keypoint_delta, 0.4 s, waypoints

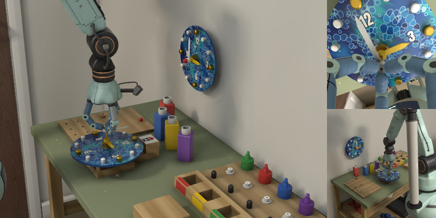R -155 665 1355, 0 100 0, -46 0 -89, 10, tips 0 -13 133, 11 7 132, -11 6 133. Base. Camera 779, 0 41 91, 100 -1 0

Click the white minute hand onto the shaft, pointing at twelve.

R500507500501500504499500495t500522481i474483471m527484469 B500500500
